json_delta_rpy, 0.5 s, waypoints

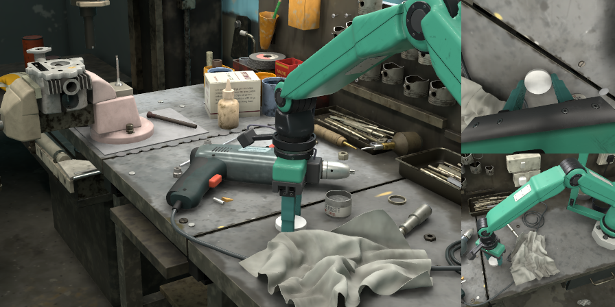R 396 -424 14, 0 0 -100, 0 -100 0, 51. Camera 230 610 561, 23 -90 -38, -97 -25 0

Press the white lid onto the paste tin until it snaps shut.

{"arm": {"position": {"x": -26.8, "y": -28.4, "z": 52.8}, "grip": 0.38}}
